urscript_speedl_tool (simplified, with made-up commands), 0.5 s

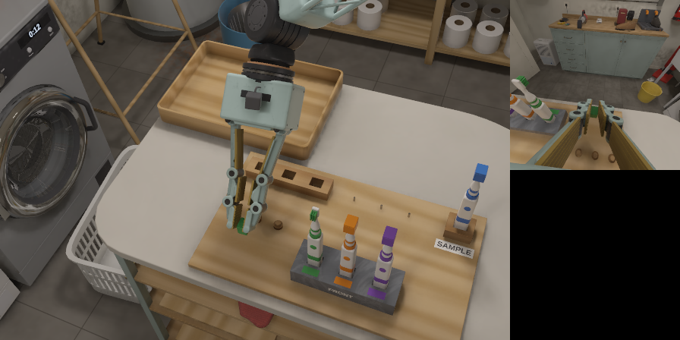R -85 826 559, -23 69 -69, -93 6 37, 17. Camera 1839, -6 78 62, 100 8 0

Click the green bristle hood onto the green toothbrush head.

speedl(in_tool([0.118, -0.142, -0.124, 0.15, 0.11, 0.23]), a=5)
rq_move(242)
